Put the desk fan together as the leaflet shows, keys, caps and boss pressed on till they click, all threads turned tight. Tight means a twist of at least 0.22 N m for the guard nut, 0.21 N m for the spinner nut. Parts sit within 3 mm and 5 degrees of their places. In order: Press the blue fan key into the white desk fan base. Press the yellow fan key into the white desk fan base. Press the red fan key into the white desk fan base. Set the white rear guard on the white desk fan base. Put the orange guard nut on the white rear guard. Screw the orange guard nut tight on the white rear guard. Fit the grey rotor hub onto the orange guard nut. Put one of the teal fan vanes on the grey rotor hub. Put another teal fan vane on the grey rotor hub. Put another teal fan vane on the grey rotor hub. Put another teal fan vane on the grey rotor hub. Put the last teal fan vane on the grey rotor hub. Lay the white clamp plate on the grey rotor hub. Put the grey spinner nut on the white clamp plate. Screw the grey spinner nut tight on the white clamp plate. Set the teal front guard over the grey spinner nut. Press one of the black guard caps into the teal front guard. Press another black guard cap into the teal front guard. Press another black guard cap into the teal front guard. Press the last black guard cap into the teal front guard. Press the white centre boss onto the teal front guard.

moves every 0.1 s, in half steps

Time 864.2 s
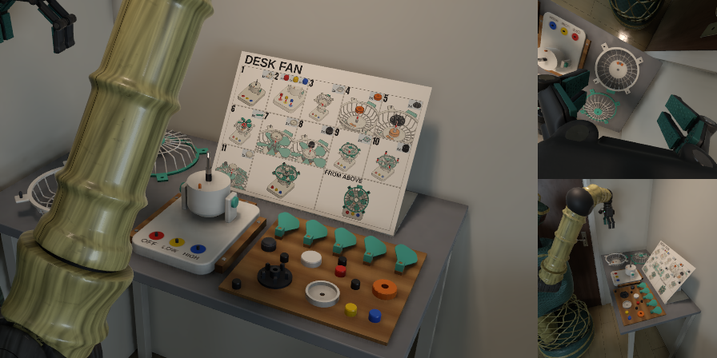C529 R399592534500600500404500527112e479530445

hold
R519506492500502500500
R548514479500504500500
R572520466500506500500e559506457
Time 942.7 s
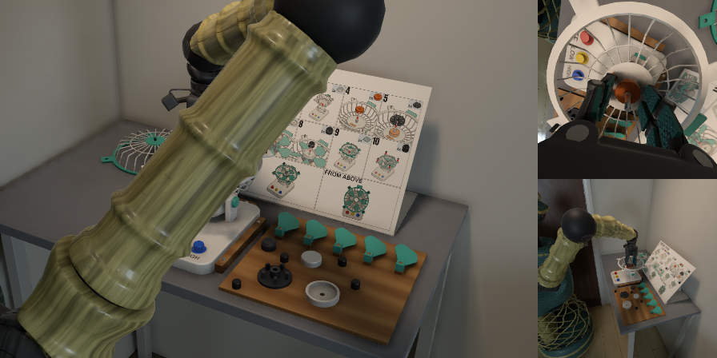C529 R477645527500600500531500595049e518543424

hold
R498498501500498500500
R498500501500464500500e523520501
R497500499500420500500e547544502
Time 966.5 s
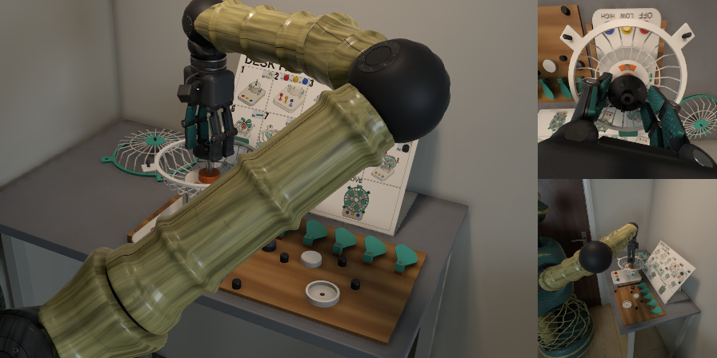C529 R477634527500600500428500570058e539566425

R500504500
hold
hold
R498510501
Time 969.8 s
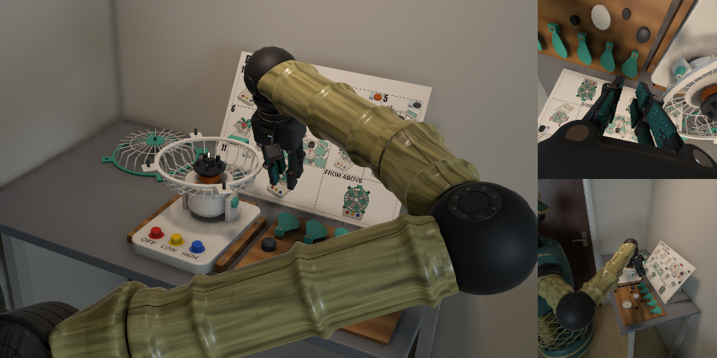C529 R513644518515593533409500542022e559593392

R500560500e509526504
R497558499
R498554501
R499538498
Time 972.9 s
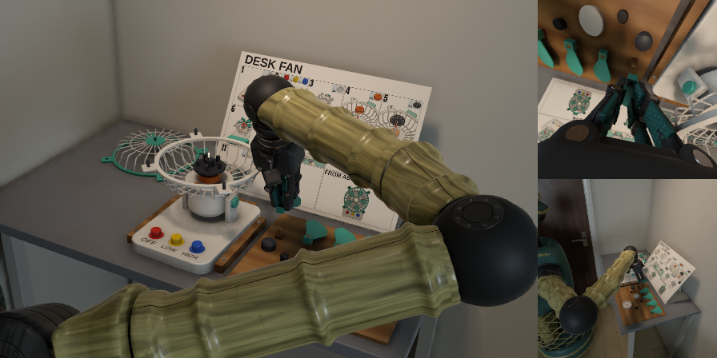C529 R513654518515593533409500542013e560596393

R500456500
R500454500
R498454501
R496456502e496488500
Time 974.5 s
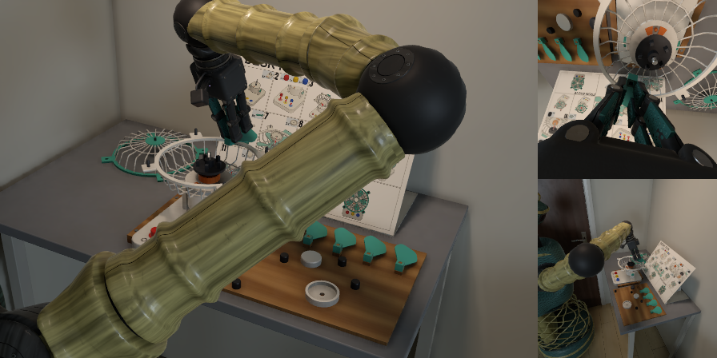C529 R487626532525593526426501568013e539563418

R474530514501508502500e485492531
R495524503
hold
hold
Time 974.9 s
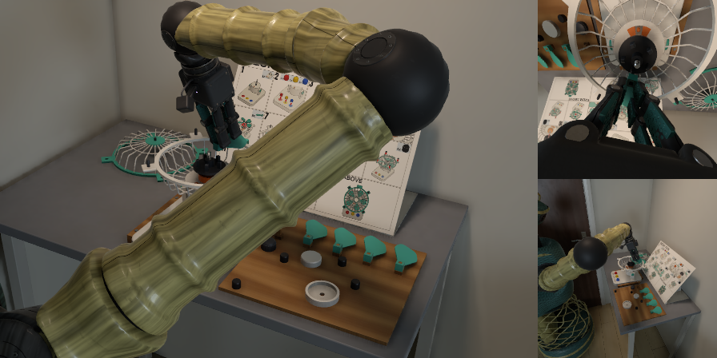C529 R484631534525593526429500570013e537562421

hold
hold
R502512499
R502522499
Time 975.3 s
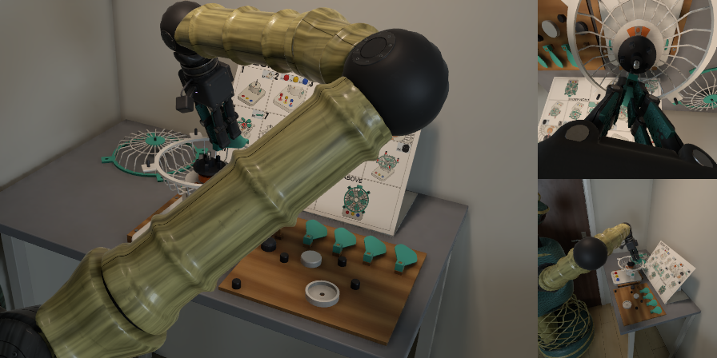C529 R484631534525593526429500570013e537562422

R501524502
R500520500
R499518498
R500518500
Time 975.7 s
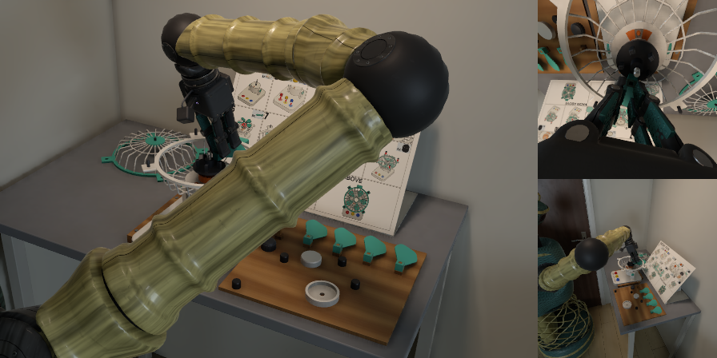C529 R484636534525593526429500570013e538563422

R500512500e505508504
hold
hold
R500502500500500500510
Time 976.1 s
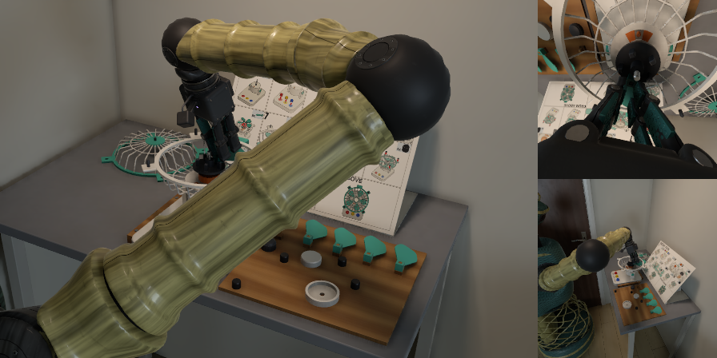C529 R484638534525593526429500570013e539564423

R500502500500500500506
hold
hold
R498496501
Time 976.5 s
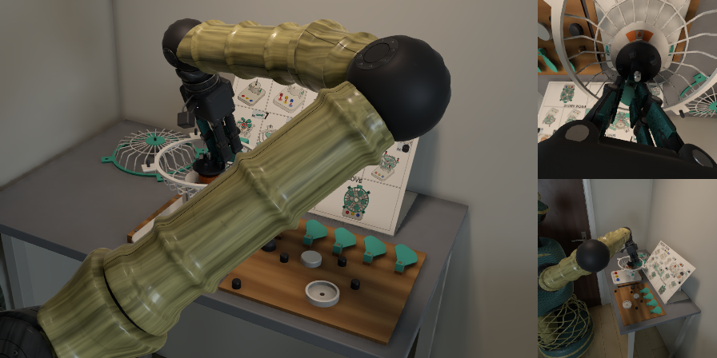C529 R484638534525593526429500570019e539564423

R498480501
R502462499
R514450492499498498500e506496477
R534452482501494497503
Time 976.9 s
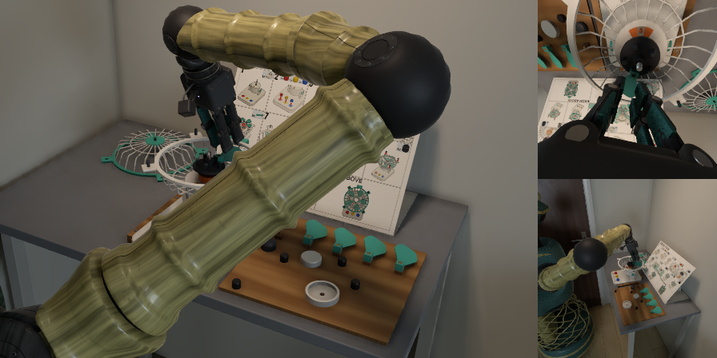C529 R485632533525593526428500570019e538563420

R562472467504488498500
R582486454504484498500e554556414
R593494448503482496500e558572410
R593498450503482496500e555578412
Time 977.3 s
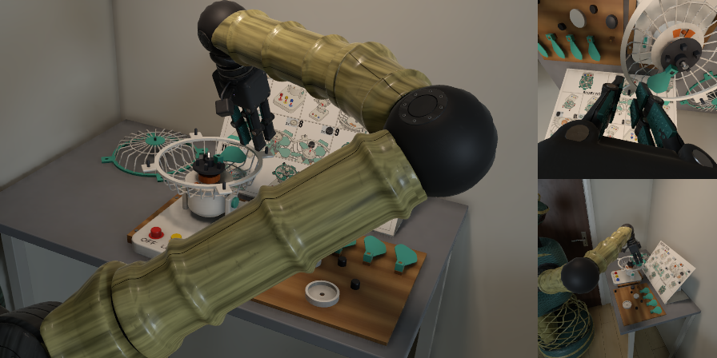C529 R502627524523592531421499561022e549574403

R590510452503480496500e551586414
R585526452504480495500e548600420
R574552460504480495500e549624435
R560574468503482496500e540620447
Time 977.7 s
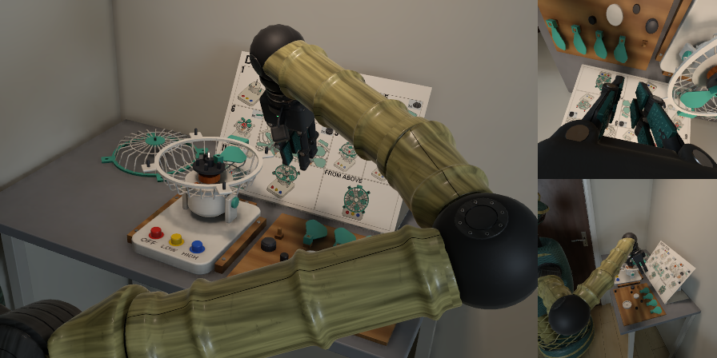C529 R520632515520591538412499548022e561596386

R542582477501488497500e526592459
R522572486501492497500
R505566493
R499562498
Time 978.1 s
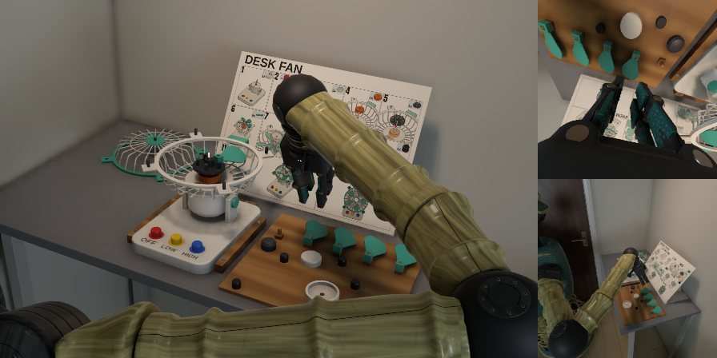C529 R527649511518590540409500542022e565612380

R500556500
R500548500
R497526499
hold
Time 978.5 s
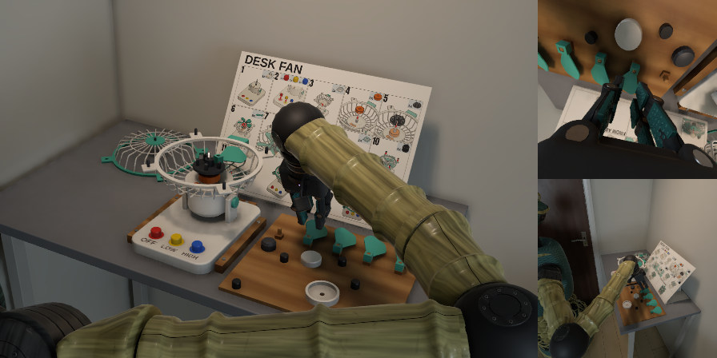C529 R527659511518590539409500542022e565615379

hold
hold
R498512501500500500497
R498522501
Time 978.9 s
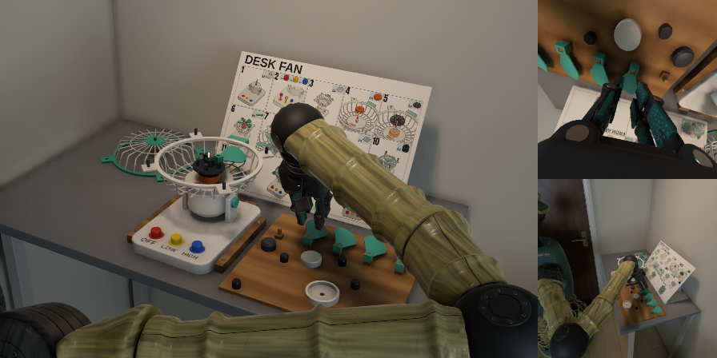C529 R527660511518590540409500542022e565615379

R498526501
R498522501
R498518501
R498514501
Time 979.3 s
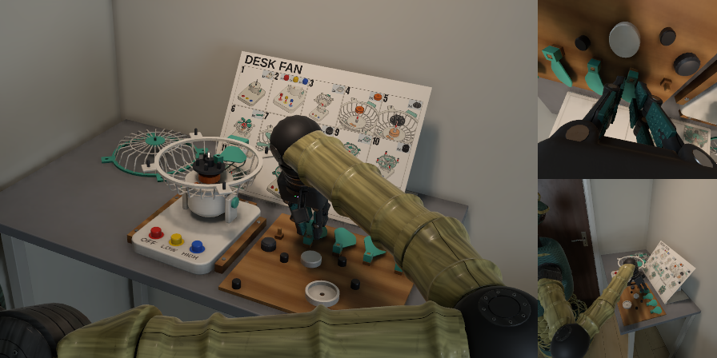C529 R527665512518590539409500542019e566616380

R499508498
R499502498
hold
R498498501500500500481
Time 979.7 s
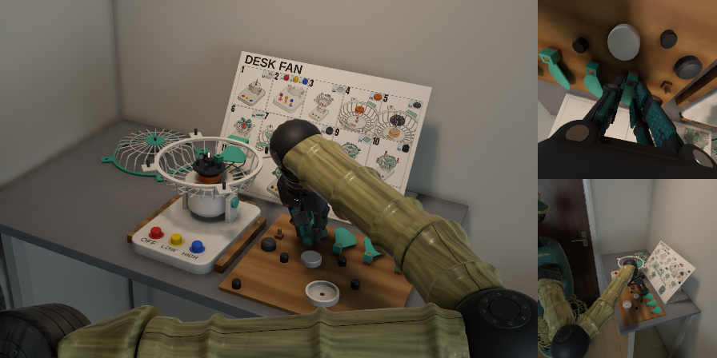C529 R527666511518590540409500542019e566617380

hold
hold
hold
hold
hold
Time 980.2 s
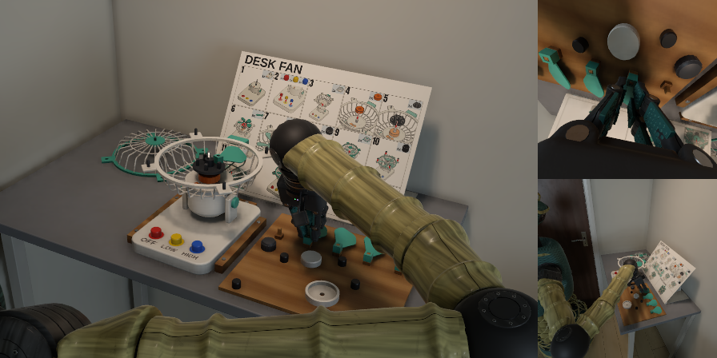C529 R527666512518590540409500542013e566616380

R500482500
R500464500
R498454501
R498452501
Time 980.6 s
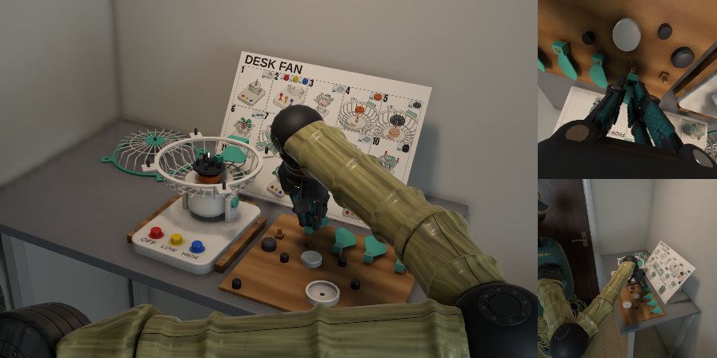C529 R527659512518590540409500542013e565615380

R498454501
R498454501
R498454501
R498454501e499492503
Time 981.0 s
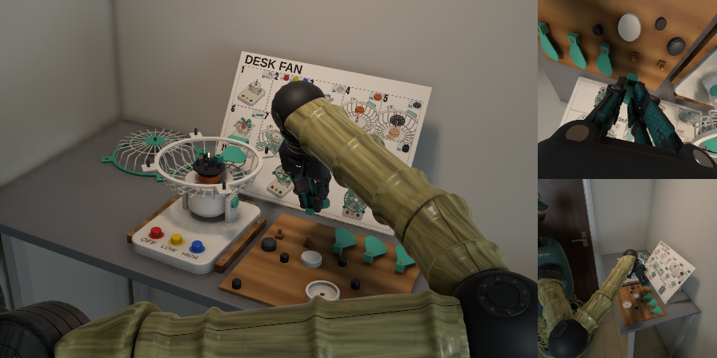C529 R527649512518590540409500542013e565611380

R498452501500498500500e498490501
R498450501500492500500e497488499
R490434503500470500500
R480424506500446500500
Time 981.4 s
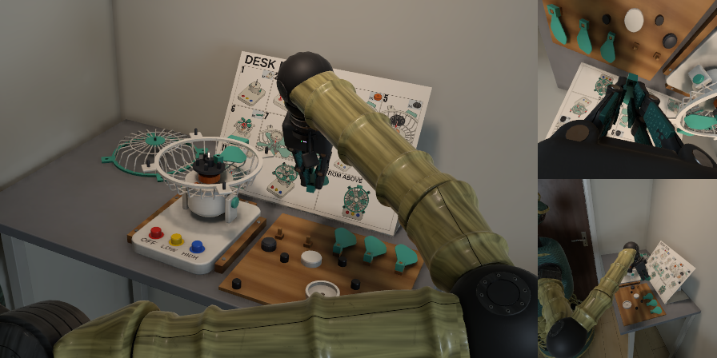C529 R525636512512590542404500527013e564609380

R469426510500430500500
R457436514500422500500
R437460518500418500500
R421482522501418502500e497478536
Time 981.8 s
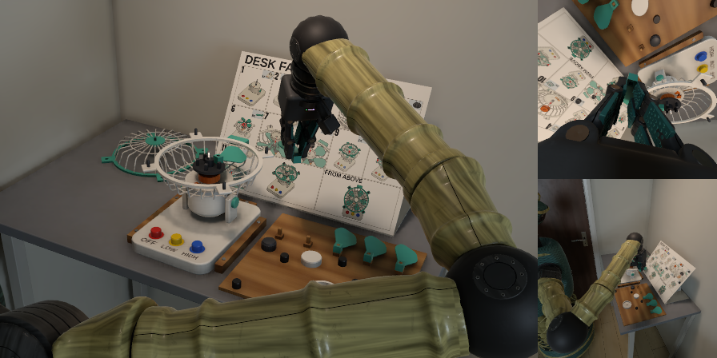C529 R514625515487590541405501468013e563604382

R411496525499418503500e495474550
R407502525499416503500e492468561
R404504524501416502500e489464572
R404504524501418502500e484462581
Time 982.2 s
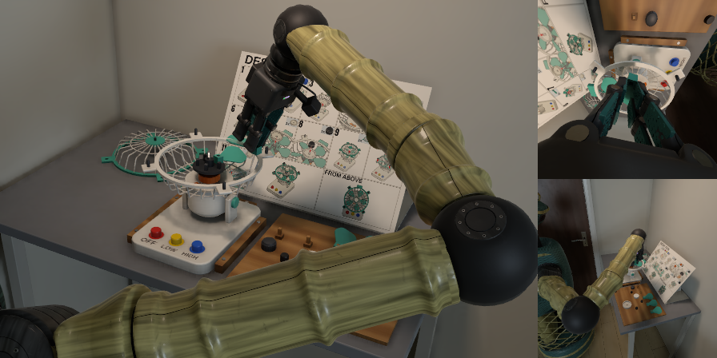C529 R497624519467590528436500424013e561597394

R405506526498418501500e481464592
R407506525498418501500
R408506524499420503500
R416508520501426502500
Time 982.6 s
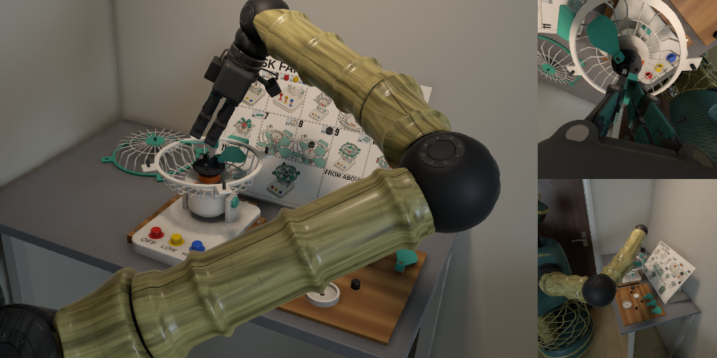C529 R474625524456590500498500400013e555589416

R442522515500450500500
R472532506500476500500
R493524499501492502500
hold
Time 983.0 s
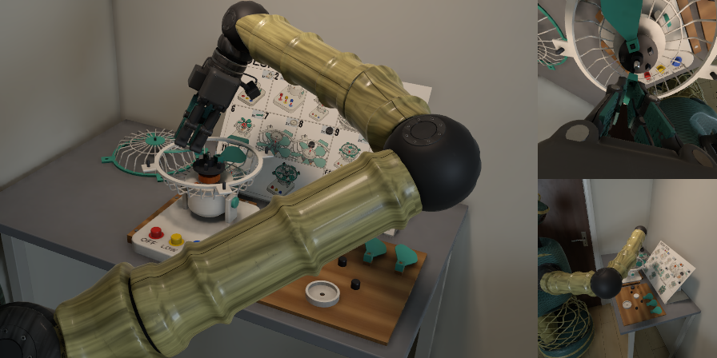C529 R469630526456590493516500401013e552588426

R498500501500500500500
hold
R500502500
R497510499500502500500
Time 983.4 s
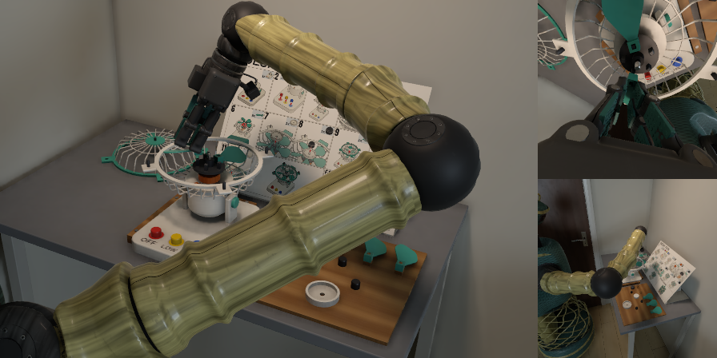C529 R469631526456590493516500401013e552588426

R496518500500504500500
R496520500e505512502
R497520499500500500500
R499520498500498500500
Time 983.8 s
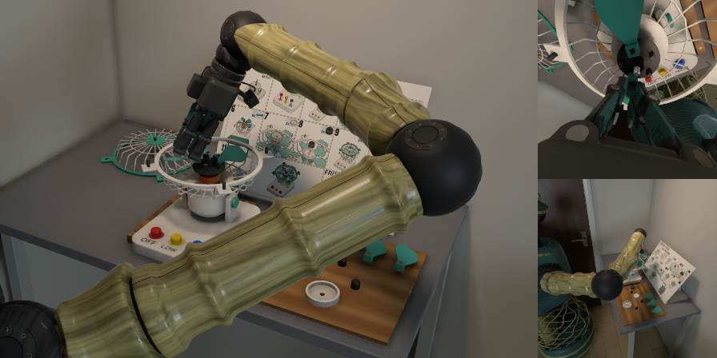C529 R468635526457590493515500401013e553590426

R499520498500496500500
R499512498
hold
hold
